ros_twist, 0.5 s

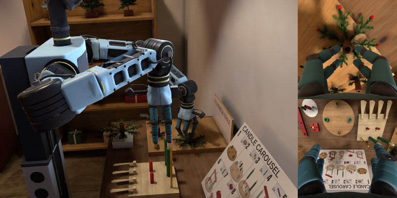R 376 -328 356, 0 0 -100, 0 100 0, 112, tips 19 -66 131, 19 66 131, -19 66 131, -19 -66 131. L 534 96 80, 0 0 -100, -71 -71 0, 29, tips 18 23 131, 19 -22 130, -19 -22 130, -19 22 131. Base. Camera 322 -1040 752, 3 92 -39, 100 -6 -5

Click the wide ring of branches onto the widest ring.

right_twist: {linear: {x: 0.000, y: 0.000, z: 0.000}, angular: {x: 0.00, y: 0.00, z: 0.00}}
right_gripper: {position: 0.112}
right_thumb: {thumb_x: 0.000, thumb_y: 0.000, thumb_z: 0.000}
right_index: {index_x: 0.000, index_y: 0.000, index_z: 0.000}
right_middle: {middle_x: 0.000, middle_y: 0.000, middle_z: 0.000}
right_ring: {ring_x: 0.000, ring_y: 0.000, ring_z: 0.000}
left_twist: {linear: {x: 0.000, y: 0.000, z: -0.012}, angular: {x: 0.00, y: 0.00, z: 0.00}}
left_gripper: {position: 0.023}
left_thumb: {thumb_x: 0.000, thumb_y: -0.013, thumb_z: -0.001}
left_index: {index_x: 0.000, index_y: 0.012, index_z: -0.001}
left_middle: {middle_x: 0.000, middle_y: 0.012, middle_z: -0.001}
left_ring: {ring_x: 0.000, ring_y: -0.012, ring_z: -0.002}
cmd_vel: {linear: {x: 0.000, y: 0.000}, angular: {z: 0.000}}
